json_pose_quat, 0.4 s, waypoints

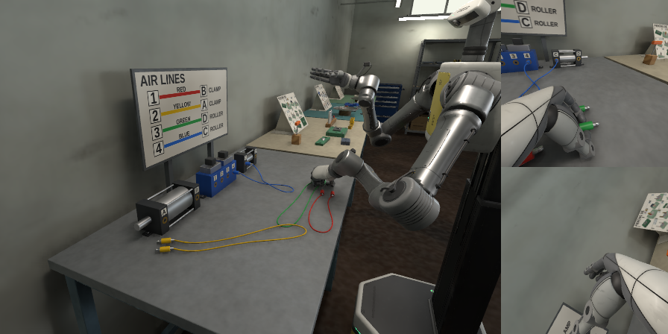R 590 -162 456, 74 65 17, 66 -75 3, 104, tips 9 -10 133, 25 112 135, 7 113 135, -11 113 131. L 481 76 4, -5 -58 -81, -100 8 0, 7, tips 17 -34 122, 18 -66 123, 7 -47 80, -11 -43 71. Base. Camera 308 1232 490, 39 -86 -35, -91 -42 1
{"right": {"position": [0.590, -0.162, 0.456], "rotation": [0.260, -0.598, -0.237, -0.720], "gripper": 0.104, "thumb": [0.009, -0.010, 0.133], "index": [0.025, 0.112, 0.135], "middle": [0.007, 0.113, 0.135], "ring": [-0.011, 0.113, 0.131]}, "left": {"position": [0.481, 0.076, 0.004], "rotation": [0.225, 0.647, -0.698, 0.208], "gripper": 0.007, "thumb": [0.017, -0.034, 0.122], "index": [0.018, -0.066, 0.123], "middle": [0.007, -0.047, 0.080], "ring": [-0.011, -0.043, 0.071]}, "base": [0.000, 0.000, 0.000]}

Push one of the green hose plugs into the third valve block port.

{"left": {"position": [0.484, 0.076, 0.003], "gripper": 0.002, "thumb": [0.017, -0.036, 0.123], "index": [0.019, -0.064, 0.123]}}
